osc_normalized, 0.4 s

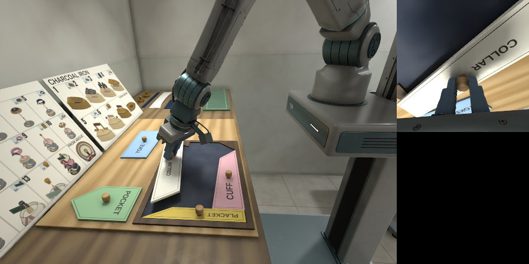R 582 163 56, 36 -23 -90, 55 84 1, 17. Base. Camera 444 680 369, 9 -90 -42, -100 -9 -3

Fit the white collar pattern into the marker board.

[-0.018, 0.126, -0.044, 0.006, 0.002, -0.138, 1.00, 0.000, 0.000, 0.000]
